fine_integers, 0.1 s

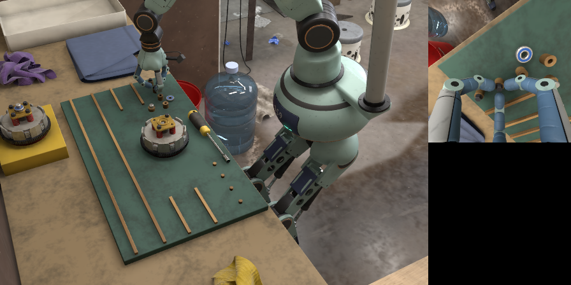R 395 -233 35, 1 0 -100, 88 48 1, 18, tips 0 -17 132, 15 8 133, -15 9 133. Base. Camera 785 989 940, -33 -67 -67, -90 44 0
39484,-23326,3527,15953,27030,84,1827,0,-1686,13230,1508,834,13289,-1502,862,13285,0,0,0

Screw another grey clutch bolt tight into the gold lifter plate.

39487,-23324,3547,15954,27028,85,775,0,-1186,13330,1008,634,13289,-1002,562,13285,-5,3,1
